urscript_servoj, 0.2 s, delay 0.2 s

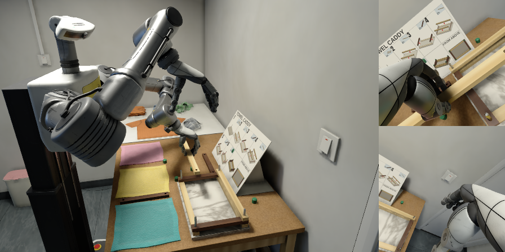R joints 73 78 -28 118 -96 101 -126, 499 -259 515, 0 0 -100, 100 0 0, 104, tips 9 -10 133, 25 112 135, 7 113 135, -11 113 131. L joints 61 50 -92 138 21 -93 113, 496 112 152, 0 -1 -100, -99 -11 0, 20, tips 16 -33 134, 25 -69 135, 6 -68 135, -11 -67 131. Torso joints 785. Base. Camera 465 -1010 771, 3 92 -39, 100 -4 -2
servoj([1.2795, 1.3665, -0.4866, 2.0590, -1.6773, 1.7553, -2.2046]) # right
rq_move(0) # right
set_thumb([0.009, -0.010, 0.133]) # right
set_index([0.025, 0.112, 0.135]) # right
set_middle([0.007, 0.113, 0.135]) # right
set_ring([-0.011, 0.113, 0.131]) # right
servoj([1.0615, 0.8707, -1.6038, 2.4053, 0.3719, -1.6203, 1.9708]) # left
rq_move(207) # left
set_thumb([0.016, -0.033, 0.134]) # left
set_index([0.025, -0.069, 0.135]) # left
set_middle([0.006, -0.068, 0.135]) # left
set_ring([-0.011, -0.067, 0.131]) # left
set_torso([0.785])
set_base([0.000, 0.000, 0.0000])

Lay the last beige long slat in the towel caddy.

servoj([1.2765, 1.3678, -0.4854, 2.0610, -1.6769, 1.7527, -2.2037]) # right
servoj([1.1113, 0.6217, -1.5913, 2.3065, 0.4387, -1.7518, 2.0411]) # left
rq_move(244) # left
set_thumb([0.015, -0.051, 0.128]) # left
set_index([0.024, -0.060, 0.132]) # left
set_middle([0.006, -0.063, 0.133]) # left
set_ring([-0.011, -0.064, 0.130]) # left
set_torso([0.786])
